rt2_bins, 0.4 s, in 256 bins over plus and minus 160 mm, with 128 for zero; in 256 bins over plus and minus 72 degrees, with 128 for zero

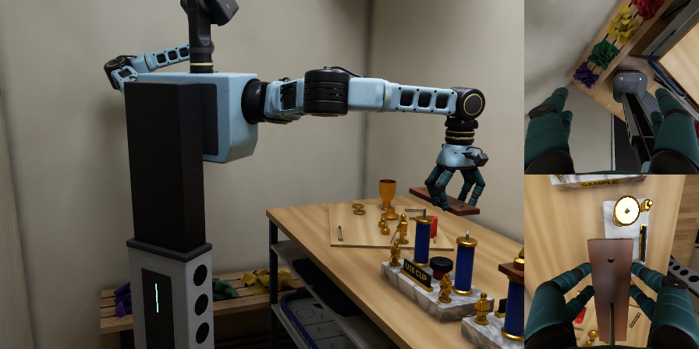R 104 -674 211, 0 1 -100, -72 70 0, 48, tips 19 -33 130, 19 32 131, -19 32 131, -19 -32 131. L 368 241 343, 0 0 -100, 0 -100 0, 112, tips 19 66 131, 19 -66 131, -19 -66 131, -19 66 131. Base. Camera -1031 -885 534, 82 52 -23, 54 -84 -1

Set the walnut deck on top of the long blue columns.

0 97 115 121 128 128 132 180 128 128 128 128 128 128 128 128 128 128 128 128 128 128 128 128 128 128 0 128 128 128 128 128 128 128 128 128 128 128 128 128 128 128
